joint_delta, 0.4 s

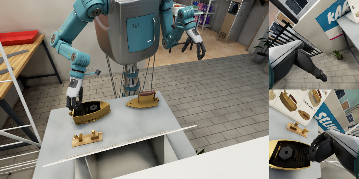R joints -42 31 25 135 4 -80 55, 217 -483 114, -10 -10 -99, 64 -77 1, 33, tips 15 20 124, 21 68 125, 4 68 126. L joints 13 9 -16 143 0 -115 19, 368 180 241, 0 0 -100, -100 0 0, 96, tips 15 12 123, 21 -106 124, 4 -106 125. Torso joints 423. Base. Camera 780 -547 618, -61 46 -65, 60 80 -1

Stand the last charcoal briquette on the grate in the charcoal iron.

R500484485503481493510485t501512497i500494499m500495498 L502499500501500497500500 T499 B500500500
